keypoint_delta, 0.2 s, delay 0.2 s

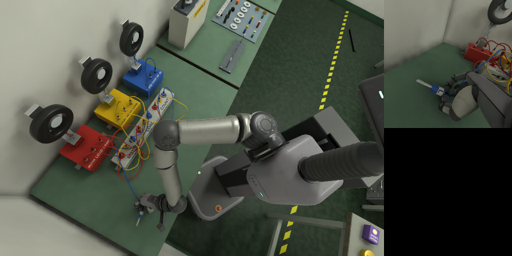R -64 878 -41, -28 87 -41, -83 0 55, 0, tips 15 30 90, 19 44 91, 5 37 55, -9 34 49. Base. Camera 891, 16 92 36, 99 -17 0

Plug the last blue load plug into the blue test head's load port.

R491407507510523556509519553t501508496i498493496m500501497r500501498 B500500500
